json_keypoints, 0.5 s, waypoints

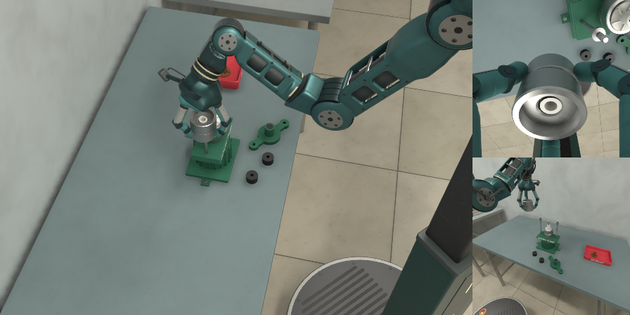R 419 313 299, 1 0 -100, -5 -100 0, 53, tips 0 -35 152, 29 17 152, -32 18 152. Base. Camera -369 773 1363, 50 -35 -79, -57 -82 0
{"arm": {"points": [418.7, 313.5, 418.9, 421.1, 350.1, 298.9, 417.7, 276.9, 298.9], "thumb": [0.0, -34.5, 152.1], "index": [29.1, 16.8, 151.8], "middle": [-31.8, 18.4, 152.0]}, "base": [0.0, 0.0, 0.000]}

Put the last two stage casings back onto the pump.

{"arm": {"points": [508.0, 237.9, 412.2, 503.9, 267.0, 292.2, 513.1, 209.4, 292.1], "thumb": [0.0, -13.5, 144.5], "index": [3.3, 1.5, 139.5], "middle": [-5.8, 2.9, 140.5]}}
